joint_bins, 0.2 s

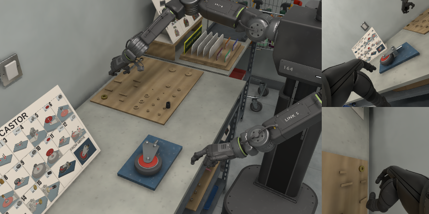R joints 10 102 -42 84 59 -54 46, 326 -725 123, -42 -27 -86, 69 -72 -11, 15, tips 14 20 90, 14 59 92, 5 37 62, -8 34 55, -18 32 50. L joints 103 -6 -142 68 60 9 63, 591 -148 116, 13 -26 -96, -43 85 -29, 81, tips 13 10 103, 20 -86 105, 5 -90 106, -8 -34 55, -18 -33 50. Torso joints 771. Base. Camera 1311 148 938, -66 -44 -61, -55 83 0

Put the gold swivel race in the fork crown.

120 125 146 133 109 119 134 49 128 128 128 128 128 128 128 128 128 128 128 128 128 128 128 129 128 128 128 128 128 128 255 128 128 128 128 128 128 128 128 128 128 128 128 128 128 128 127 128 128 128
